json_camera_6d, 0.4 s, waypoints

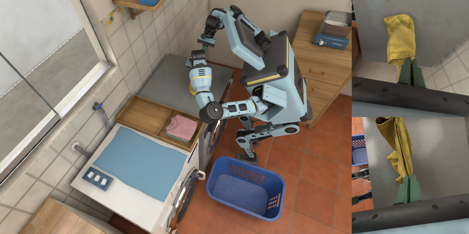R 175 -411 1408, -23 79 57, -92 -36 12, 3. L 118 -290 1328, 1 13 99, -95 -31 5, 3. Base. Camera 2023, -10 -57 -82
{"right": {"position": [0.175, -0.411, 1.408], "rotation": [-0.305, 0.496, -0.813, -0.923, -0.365, 0.124], "gripper": 0.003}, "left": {"position": [0.118, -0.290, 1.328], "rotation": [-0.315, 0.941, -0.125, -0.949, -0.311, 0.049], "gripper": 0.003}, "base": [0.000, 0.000, 0.000]}

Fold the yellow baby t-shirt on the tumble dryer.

{"right": {"position": [0.157, -0.396, 1.444], "rotation": [-0.311, 0.527, -0.791, -0.923, -0.367, 0.118], "gripper": 0.002}, "left": {"position": [0.100, -0.274, 1.363], "rotation": [-0.319, 0.932, -0.171, -0.948, -0.315, 0.048], "gripper": 0.003}, "base": [0.000, 0.000, 0.000]}
